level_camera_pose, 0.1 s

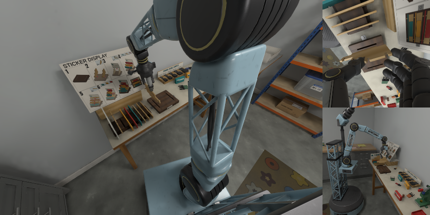R -79 461 626, 12 98 14, -31 -9 95, 45, tips 0 -38 175, 30 43 179, 0 30 177, -30 30 177. Base. Camera 1509, 0 74 67, 100 0 0
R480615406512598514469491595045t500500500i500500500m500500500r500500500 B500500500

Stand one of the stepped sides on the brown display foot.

R491618415516597517468489594030t500511498i500483497m500501500r500501500
